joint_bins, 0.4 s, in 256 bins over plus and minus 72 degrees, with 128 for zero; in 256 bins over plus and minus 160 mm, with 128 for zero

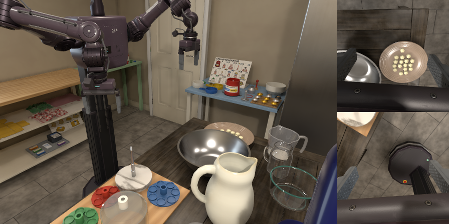R joints 129 53 -132 106 -73 21 5, 469 -288 264, -1 4 -100, -73 -68 -2, 110. L joints 136 25 -131 90 -72 41 146, 532 178 370, 0 0 -100, 0 100 0, 110. Torso joints 909. Base. Camera 1167 -694 618, -60 68 -43, 75 66 0

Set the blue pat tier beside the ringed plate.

131 126 124 128 128 127 124 255 128 128 128 128 128 128 128 255 129 128 128 128
